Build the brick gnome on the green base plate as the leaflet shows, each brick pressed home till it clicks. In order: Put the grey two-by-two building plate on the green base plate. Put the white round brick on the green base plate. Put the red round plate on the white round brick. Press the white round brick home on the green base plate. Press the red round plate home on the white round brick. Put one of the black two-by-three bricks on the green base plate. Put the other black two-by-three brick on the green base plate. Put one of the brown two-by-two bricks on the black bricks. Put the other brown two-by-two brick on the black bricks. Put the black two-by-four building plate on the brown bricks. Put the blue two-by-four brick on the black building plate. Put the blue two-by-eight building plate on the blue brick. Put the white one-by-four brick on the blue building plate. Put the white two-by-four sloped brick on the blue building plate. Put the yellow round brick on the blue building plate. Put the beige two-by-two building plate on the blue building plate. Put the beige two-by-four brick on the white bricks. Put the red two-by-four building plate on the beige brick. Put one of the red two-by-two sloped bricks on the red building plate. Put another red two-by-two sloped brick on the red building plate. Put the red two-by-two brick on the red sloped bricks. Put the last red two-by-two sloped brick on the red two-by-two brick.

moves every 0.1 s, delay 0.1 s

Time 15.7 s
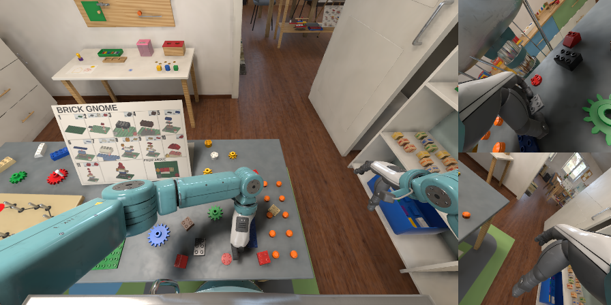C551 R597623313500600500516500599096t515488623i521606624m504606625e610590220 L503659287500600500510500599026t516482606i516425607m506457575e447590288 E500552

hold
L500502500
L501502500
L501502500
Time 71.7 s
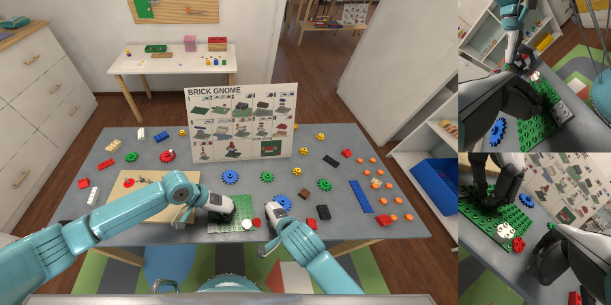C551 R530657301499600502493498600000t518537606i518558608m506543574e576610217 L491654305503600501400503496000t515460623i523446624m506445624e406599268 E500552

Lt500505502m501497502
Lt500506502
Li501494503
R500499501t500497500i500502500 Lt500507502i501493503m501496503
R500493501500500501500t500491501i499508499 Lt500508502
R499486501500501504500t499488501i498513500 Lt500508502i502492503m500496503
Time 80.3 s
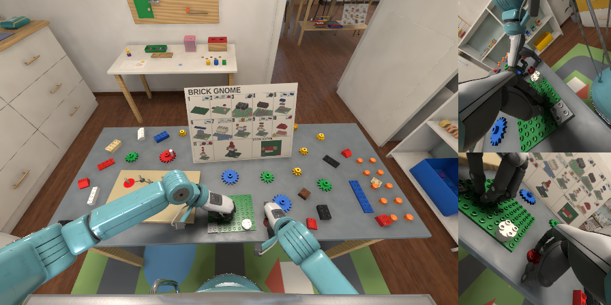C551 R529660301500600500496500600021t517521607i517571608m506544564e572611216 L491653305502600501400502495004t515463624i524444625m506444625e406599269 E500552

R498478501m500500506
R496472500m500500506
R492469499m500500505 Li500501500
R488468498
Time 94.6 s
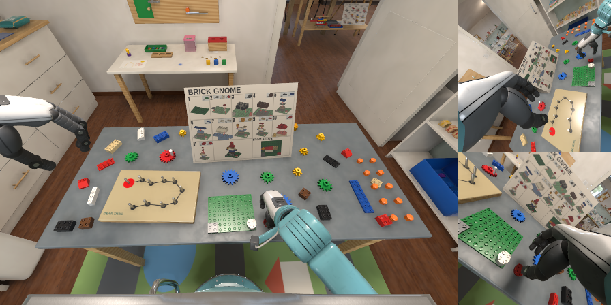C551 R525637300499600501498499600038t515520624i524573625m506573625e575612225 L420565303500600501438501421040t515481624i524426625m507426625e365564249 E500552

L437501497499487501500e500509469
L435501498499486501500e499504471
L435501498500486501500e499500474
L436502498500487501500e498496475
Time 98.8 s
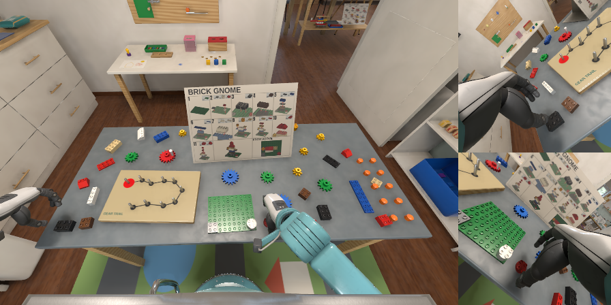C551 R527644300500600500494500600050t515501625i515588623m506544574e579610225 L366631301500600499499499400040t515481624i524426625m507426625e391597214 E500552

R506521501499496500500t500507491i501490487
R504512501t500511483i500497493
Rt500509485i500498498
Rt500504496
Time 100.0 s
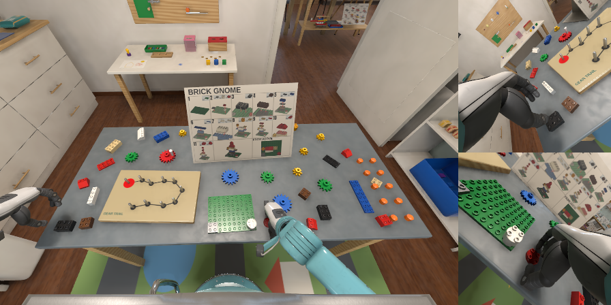C551 R530660300500600499493501600026t517518606i517575607m506544574e581609222 L366631301500600499499499400040t515481624i524426625m507426625e391597214 E500552

hold
Rt500504500i500496501
hold
Rt500504500i500495500
Ri500495500
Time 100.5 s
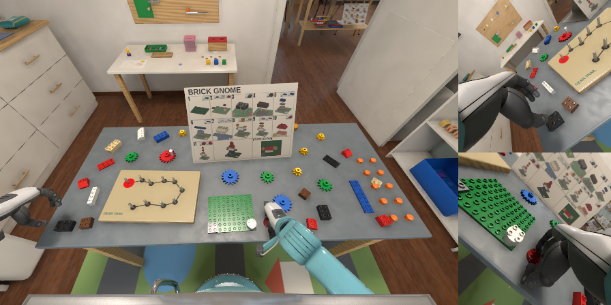C551 R530660301500600500493500600022t516521606i517572607m506544574e581609222 L366632301500600499499499400040t515481624i524426625m507426625e391597214 E500552

Rt500502500
Ri500496501
Rt501503500i501496501
Rt501500500i500499500
Rt500502499i500498499m500500498
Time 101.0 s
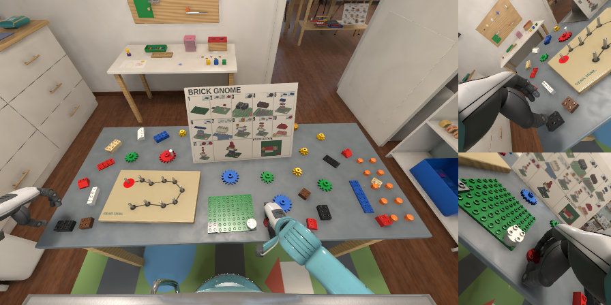C551 R530660301500600500493500600017t517524606i517567607m506544574e581609222 L366631301500600499499499400040t515481624i524426625m507426625e391597214 E500552

Rt500504498i500496498m500500497
Rm500500497
Rt500505499i501494499m500500497
Rm500500497
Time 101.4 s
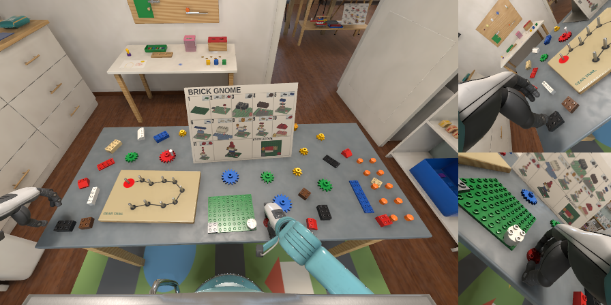C551 R530661300500600500493500600016t517525606i517567607m506544572e581609222 L366631301500600499499499400040t515481624i524426625m507426625e391597214 E500552

Rm500500497
Rm500500497
R500498500
R500490500i501494498m500500497
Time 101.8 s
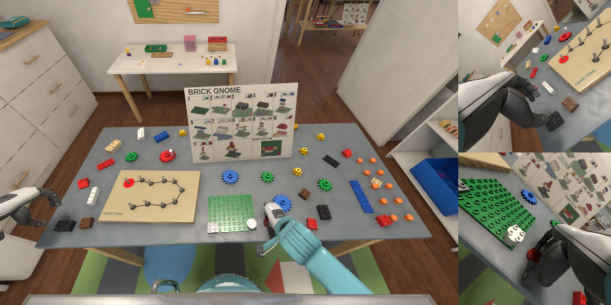C551 R530660300500600500493500600015t517525606i517567607m506544568e581609222 L366631301500600499499499400040t515481624i524426625m507426625e391597214 E500552

R500479501
R498468501m500500497
R491464499e496502508
R478467496500501500500
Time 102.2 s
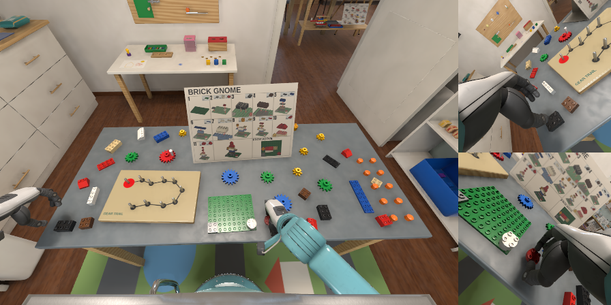C551 R529652300500600500493500600015t517525607i517567608m506544565e581609223 L366631301500600499499499400040t515481624i524426625m507426625e391597214 E500552

R468479495m500501499
R467499494500501500500
R475514496
R488520498
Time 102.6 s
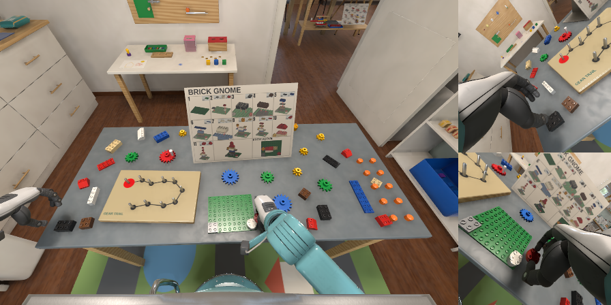C551 R518644299500600500494500600016t517525607i517567608m506545563e572613225 L366632301500600499499499400040t515481624i524426625m507426625e391597214 E500552

R496517499
hold
R500502500
hold
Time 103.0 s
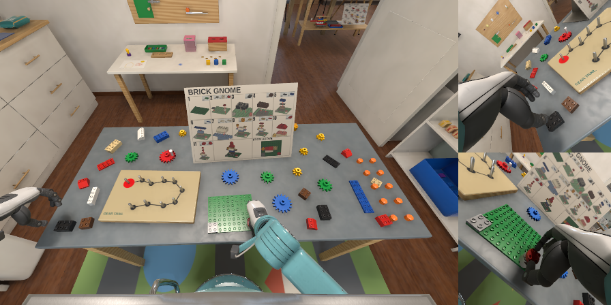C551 R515651298500600500494500600016t517525607i517567608m506545563e570613224 L366632301500600499499499400040t515481624i524426625m507426625e391597214 E500552

hold
R501502500500499500500
R502503500500498500500
R501503500500498500500
hold
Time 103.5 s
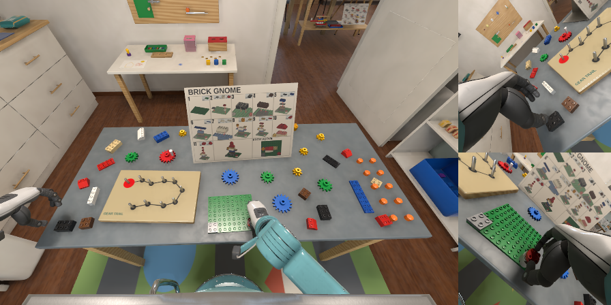C551 R515651298500600500493500600016t517525607i517567608m506545563e571613224 L366632301500600499499499400040t515481624i524426625m507426625e391597214 E500552

R500500500
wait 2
R500501500
R500502501
R500503501
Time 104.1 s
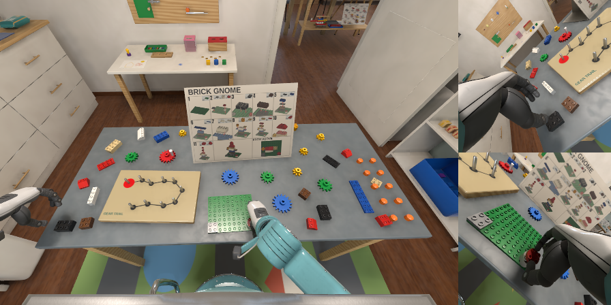C551 R515652298500600500492500600016t517525607i517567608m506545563e571613224 L366632301500600499499499400040t515481624i524426625m507426625e391597214 E500552

R500503500
R500503500
R500503500
R500503501
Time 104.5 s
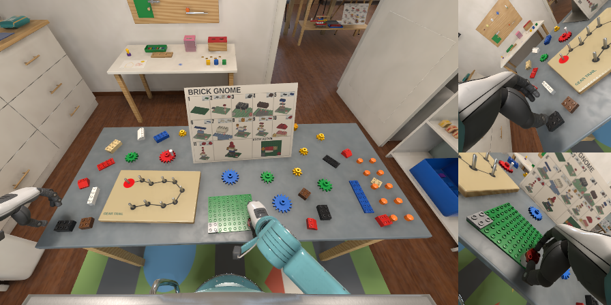C551 R515653299500600500492500600016t517525607i517567608m506545563e571613224 L366632301500600499499499400040t515481624i524426625m507426625e391597214 E500552

R501502502
R501502501
R500503500
R500503499
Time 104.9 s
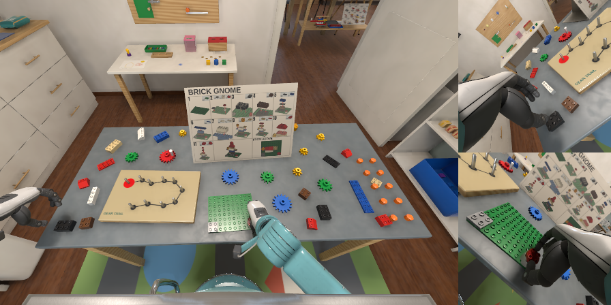C551 R515653299500600500492500600016t517525606i517567608m506545563e571613225 L366632301500600499499499400040t515481624i524426625m507426625e391597214 E500552

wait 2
R500500500500500500500t500502499i501497499
R500499500t500500501i500499500
Rt500499500i500501500
Rt500498500i500502500
Rt500497500i500503500
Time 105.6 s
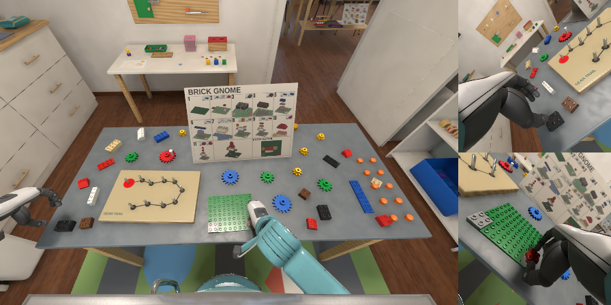C551 R515652299500600500492500600017t517525607i517568608m506545563e571613224 L366632301500600499499499400040t515481624i524426625m507426625e391597214 E500552

R500499500t499497500i499504500m500500501
R500494500t499496500i499505500m500499505
R500490500t501504500i500497500m500499511
Rm500499510
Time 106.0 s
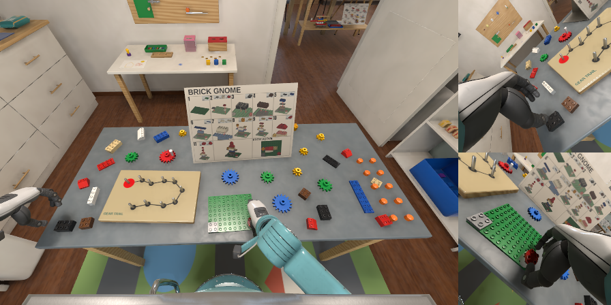C551 R515651299500600500492500600022t516521607i517573608m506544566e571613224 L366632301500600499499499400040t515481624i524426625m507426625e391597214 E500552

R500499501
Rt500503500i500495500
R500501501i501495500
Ri501495500
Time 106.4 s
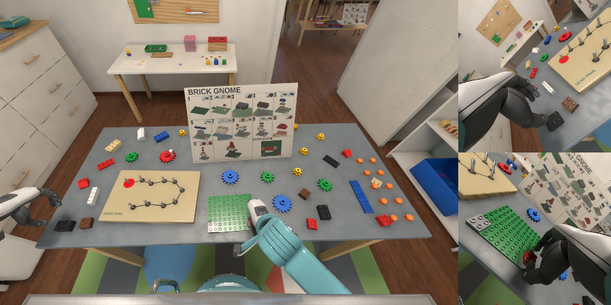C551 R515650299500600500492500600013t517527607i517566608m506543574e571613225 L366632301500600499499499400040t515481624i524426625m507426625e391597214 E500552

Rt500502500i500495500
R500501500t500503499i500495500
Rt500504499i500495500
Rt500504500
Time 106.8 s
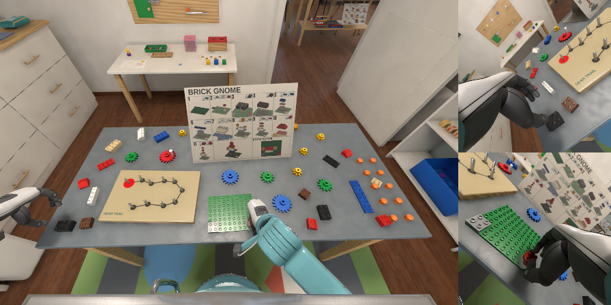C551 R515650299500600500492500600007t517530606i518560608m506543574e571613225 L366632301500600499499499400040t515481624i524426625m507426625e391597214 E500552

R500500500t500503500
Rt500503500
R500501500t500504500i500499500
R500504500
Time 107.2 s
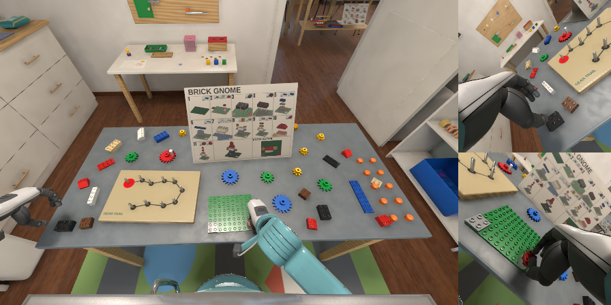C551 R515650299500600500492500600001t517534606i518558608m506543574e571613225 L366632301500600499499499400040t515481624i524426625m507426625e391597214 E500552

R501507499t501500499i501497499m500500499
R501508498t501501498i501496498m500500497
R501510498
R500510497m500500497
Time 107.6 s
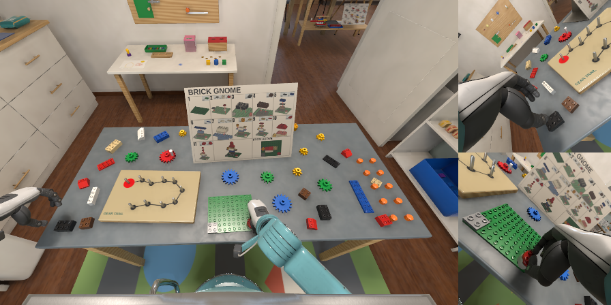C551 R516652300500600501492499600000t518536605i519555606m506543572e571613225 L366632301500600499499499400040t515481624i524426625m507426625e391597214 E500552

R500511497m500500497
R501511497m500500497
R501512496
R501513496m500500497
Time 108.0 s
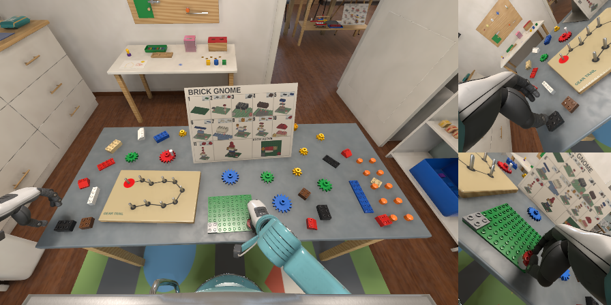C551 R515653300499600501492499600000t518537603i519555605m506543569e571613225 L366632301500600499499499400040t515481624i524426625m507426625e391597214 E500552

hold
hold
R501504498500500500500t500499503m500500499
R501494499t500498504i499502503m500500502 L499501500
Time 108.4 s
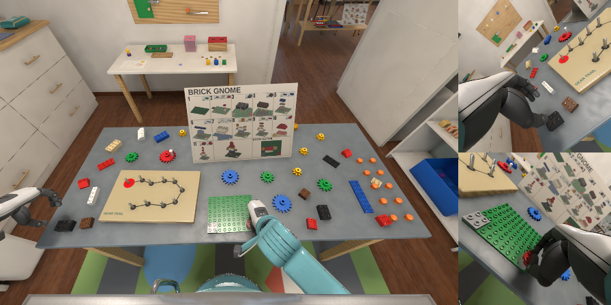C551 R515653300499600502492498600000t518538602i520554604m506543566e571613224 L366632301500600499499499400040t515481624i524426625m507426625e391597214 E500552

R501484500t500496504i499505503m500500505 L497507499
R504474501501500500500i499506502m500500504 L495515498
R519470504501501500500 L493524497
R538469508500502500500m500500502 L491528496
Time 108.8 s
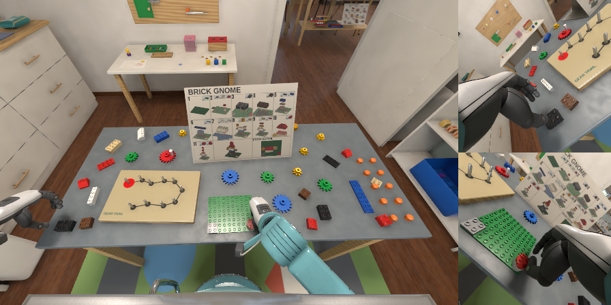C551 R517645300499600502493498600001t518535606i518559608m506543570e571613224 L364636301500600499499499400040t515481624i524426625m507426625e391597214 E500552

R552475510499504500500m500500502 L492525496
R559481511499505500500m500500502e542485502 L494519497
R562486511500506499500m500500502 L497510499
R564487512500506499500m500500502
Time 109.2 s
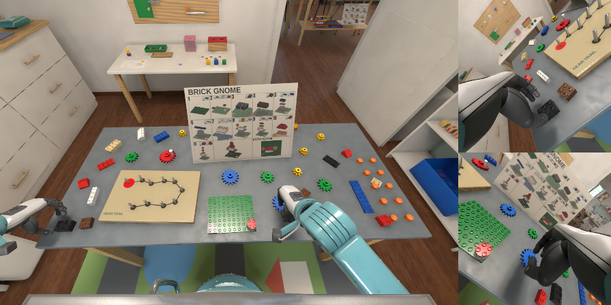C551 R540635304499600501498499600003t518534607i518560608m506543572e584609225 L361646299500600499499499400040t515481624i524426625m507426625e393599214 E500552

R564487512499506499500
R563487512499507500500
R563487512500507500500
R563487511500506499500
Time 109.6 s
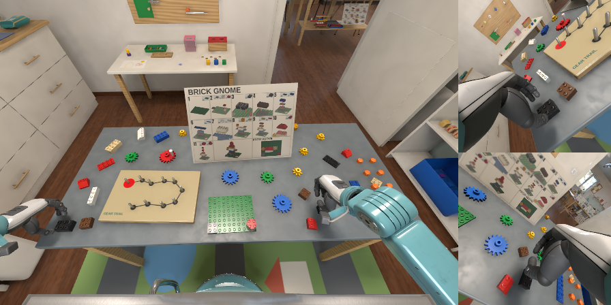C551 R566630308499600500508500600002t518534607i518560608m506543574e601599223 L361646300500600499499499400040t515481624i524426625m507426625e393599214 E500552

R560488511500505499500
R555489510500505500500
R543491508
R530493506500502499500
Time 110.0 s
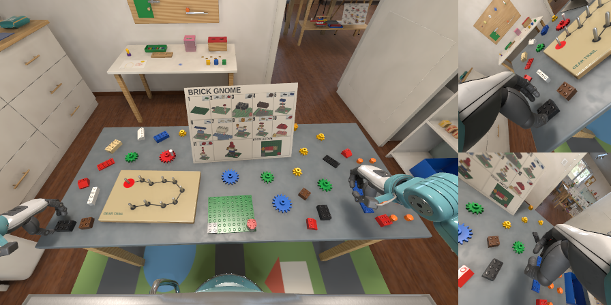C551 R591625312499600501515500599002t518534607i518560608m506543574e612588220 L361646300500600499499499400040t515481624i524426625m507426625e393599214 E500552

R516497503
hold
hold
hold
hold
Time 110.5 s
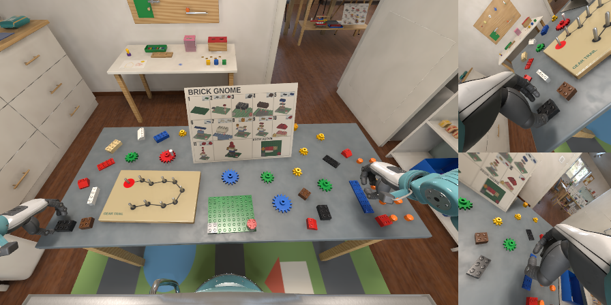C551 R597624313500600500516500599002t518534607i518560608m506543574e615584220 L361646300500600499499499400040t515481624i524426625m507426625e393599214 E500552

hold
L500510499501499500500
L500519499501498500500
L501522499
L501518500
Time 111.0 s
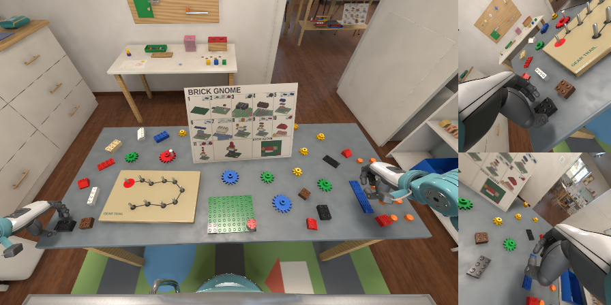C551 R597624313500600500516499599002t518534607i518560608m506543574e615585220 L361650299500600500501500400040t515481624i524426625m507426625e395600214 E500552

L500511500
hold
hold
Lt500497500i500502500m500503500
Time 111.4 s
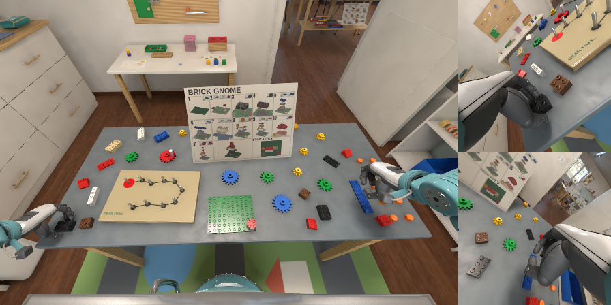C551 R597624313500600500516499599002t518534607i518560608m506543574e615585220 L361655299500600500501500400040t515481624i524426625m507426625e396601215 E500552

Lt500491500i500508500m500509500
Lt500488500i500511500m500512500
Lt500488500i500511500m500512500
Lt500497499i500500499m500502499
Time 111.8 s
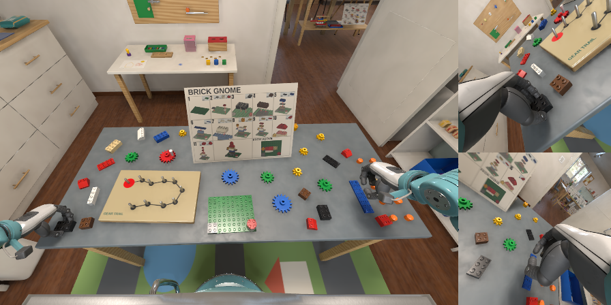C551 R597624313500600500516499599002t518534607i518560608m506543574e615585220 L361654299500600500501500400028t515476625i524433626m507433626e396601215 E500552

Lt501489497i499502499m499504497
Lt502482494i499505498m499507496
Lt502481494i499507498m499509496
Lt501481494i499510497m500511496
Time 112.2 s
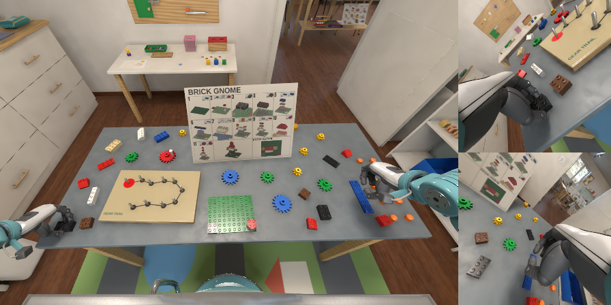C551 R597624313500600500516499599002t518534607i518560608m506543574e615585220 L361655299500600500501500400027t516474624i524432625m506433626e396601215 E500552

Li499510498
Lt501481495
hold
hold
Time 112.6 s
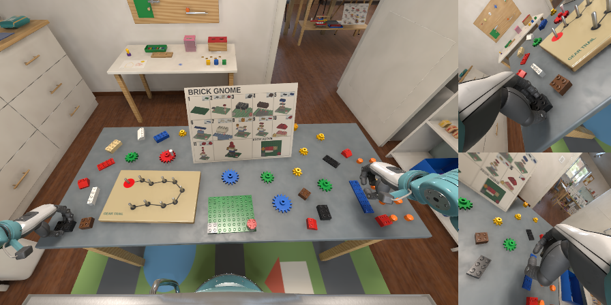C551 R597624313500600500516499599002t518534607i518560608m506543574e615585220 L361655299500600500501500400026t516474624i524432625m507433626e396601215 E500552

L500489500
L501476500
L507462500500503500500
L516455501500507500500
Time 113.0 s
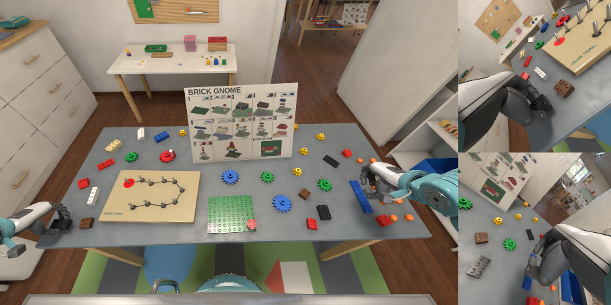C551 R597624313500600500516499599002t518534607i518560608m506543574e615585220 L362648299500600500501500400026t515474624i524433625m507433626e395600214 E500552

L534462503500511500500e496495494
L550476505500514500500e503501496
L560489505499517499500e506503497
L563496505500519499500
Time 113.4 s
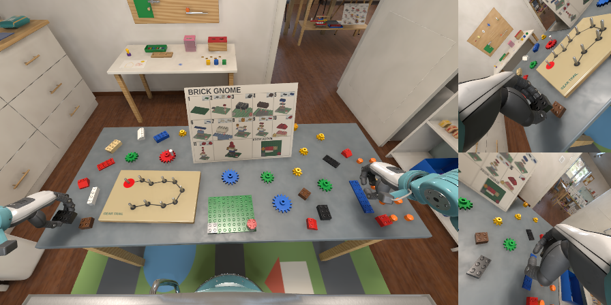C551 R597624313500600500516500599002t518534607i518560608m506543574e615585220 L378634300499600500484500401026t515474624i524433625m507433626e393598211 E500552

L564500506500521499500
L565501506500522499500
L564500506500523499500
L564500505500524499500e501507518
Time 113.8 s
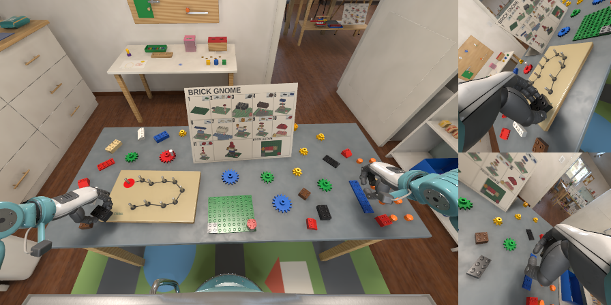C551 R597624313500600500516500599002t518534607i518560608m506543574e615585220 L405634302499600500455499411026t515474624i524433625m507433626e395599212 E500552

L564500506500525499500e502509524
L564500506500525499500e504510529
L564500506500525499500e506510534
L564500506500525499500e511511537
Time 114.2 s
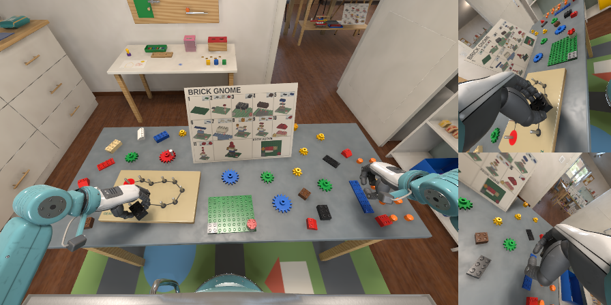C551 R597624313500600500516500599002t518534607i518560608m506543574e615585220 L432634304499600500426499432026t515474624i524433625m507433626e396602221 E500552

L564500506500524499500e517512540
L564500506500523500500e523512541
L564500505500522499500e529511541
L564500506500520499500
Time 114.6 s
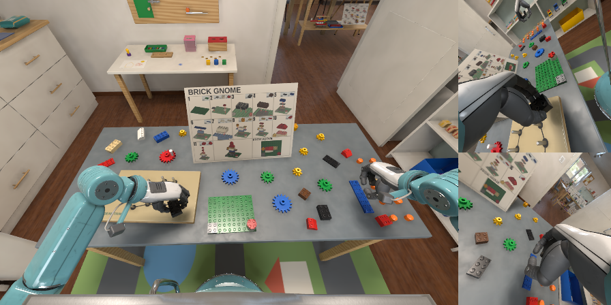C551 R597624313500600500516500599002t518534607i518560608m506543574e615585220 L459634306499600500408499461026t515474624i524433625m507433626e403607238 E500552

L564503506500518499500
L560508505500517500500
L548522504500514499500
L534534503501510499500
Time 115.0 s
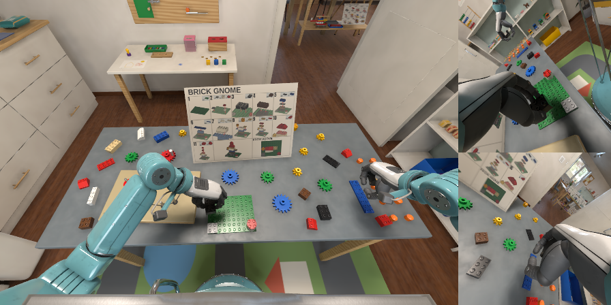C551 R597624313500600500516500599002t518534607i518560608m506543574e615585220 L484636308499600500401499487026t515474624i524433625m507433626e417610254 E500552

L517535501501505499500
L505528500e507503494
L500516500500500499500
L499506500
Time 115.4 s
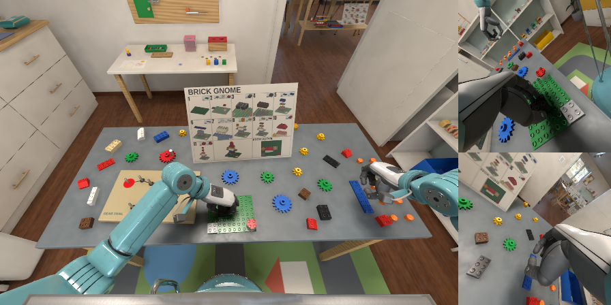C551 R597624313500600500516499599002t518534607i518560608m506543574e615585220 L491649308500600500400500494026t515474624i524433625m507433626e424611255 E500552

hold
hold
L497502496500501500500
L495504492500502500500
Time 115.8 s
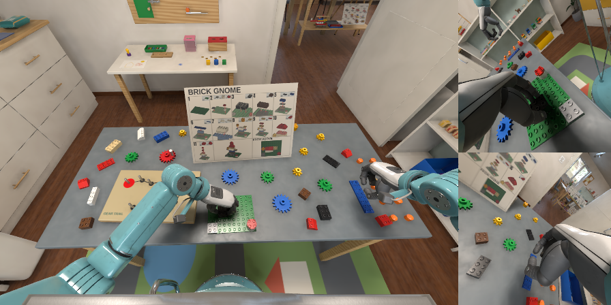C551 R597624313500600500516499599002t518534607i518560608m506543574e615585220 L491650308500600500400500494026t515474624i524433625m507433626e424611254 E500552

L496505494500502500500
L499504498
L500504500
L501504500
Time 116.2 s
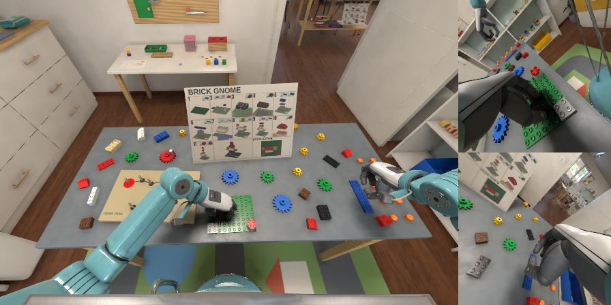C551 R597624313500600500516500599002t518534607i518560608m506543574e615585220 L490652306500600500400500496026t515474624i524433625m507433625e422611253 E500552

L501503500
L502503501
hold
L500503500
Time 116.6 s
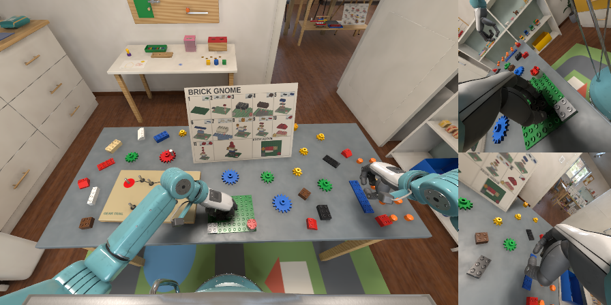C551 R597624313500600500516499599002t518534607i518560608m506543574e615585220 L490652306500600500400500496026t515475624i524433625m507434625e423611253 E500552

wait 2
L499504499t503471490i498513496m499513495
L499507499t504466487i498515495m498516494
L498510499t504466487i498516495
L498512498
L497514498i498515495m500516493
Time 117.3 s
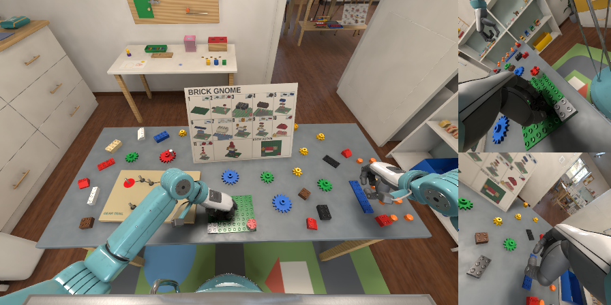C551 R597624313500600501516499599002t518534607i518560608m506543574e615585220 L490653306501600501400501497025t515474624i524434625m506434625e422611253 E500552

L497516498
L497516498
L497516498
L496516498
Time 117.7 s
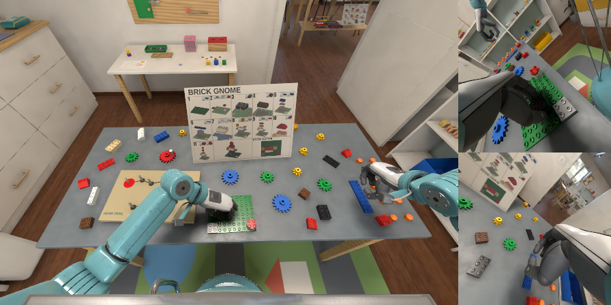C551 R597624313500600501516499599002t518534607i518560608m506543574e615585220 L490653307501600501400502496025t515475624i524434625m507435624e422611253 E500552

hold
hold
hold
L496517498
L496518498
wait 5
L500500500499500500500t501482495i499508498m499508498
L500500500500500500500t499500500i500501500m500501500
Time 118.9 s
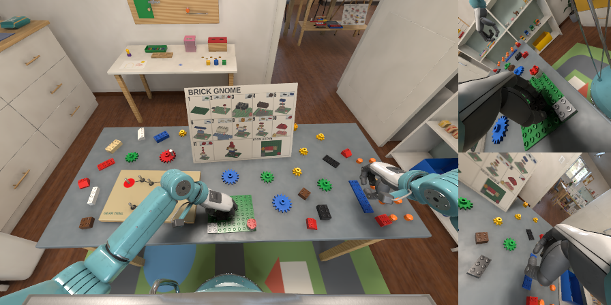C551 R597624313500600501516499599002t518534607i518560608m506543574e615585220 L490653307501600501400501496025t515474624i524434625m507434624e422611253 E500552

Lt500501500i500499500m500499500
Lt500501500i500498500
Lt501501500i500498500m500498500
L500498500t501502500i500498500m500498500
